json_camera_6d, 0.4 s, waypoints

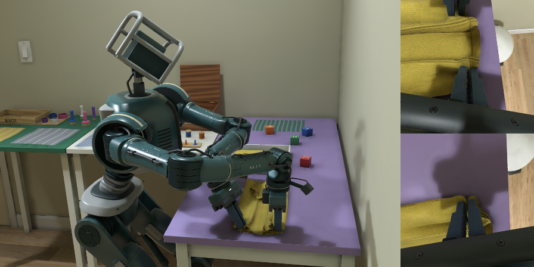R 229 273 1405, 4 95 30, -20 31 -93, 6. L 121 268 1424, 47 88 1, -51 28 -81, 5. Base. Camera 1497, -5 -95 -31
{"right": {"position": [0.229, 0.273, 1.405], "rotation": [0.979, 0.023, -0.205, -0.202, 0.305, -0.931], "gripper": 0.006}, "left": {"position": [0.121, 0.268, 1.424], "rotation": [0.722, -0.377, -0.580, -0.506, 0.283, -0.815], "gripper": 0.005}, "base": [0.000, 0.000, 0.000]}

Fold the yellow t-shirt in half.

{"right": {"position": [0.229, 0.256, 1.406], "rotation": [0.978, 0.022, -0.206, -0.203, 0.314, -0.928], "gripper": 0.000}, "left": {"position": [0.123, 0.252, 1.425], "rotation": [0.723, -0.378, -0.578, -0.500, 0.291, -0.816], "gripper": 0.000}, "base": [0.000, 0.000, 0.000]}
